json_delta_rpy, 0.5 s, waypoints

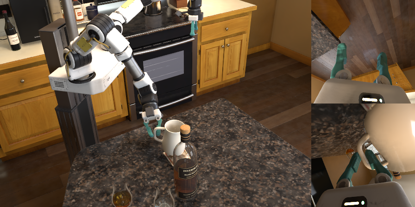R 474 -376 120, 36 -73 -58, 93 31 18, 11. L 496 290 307, 0 0 -100, 0 100 0, 72. Camera 810 -1297 890, -28 79 -54, 95 30 -5

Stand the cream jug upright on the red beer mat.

{"right": {"position": {"x": 9.6, "y": 9.5, "z": -39.1}, "rotation": {"roll": -0.2, "pitch": -1.3, "yaw": 1.5}, "grip": 0.00}, "left": {"position": {"x": -0.3, "y": -0.7, "z": 0.2}}}
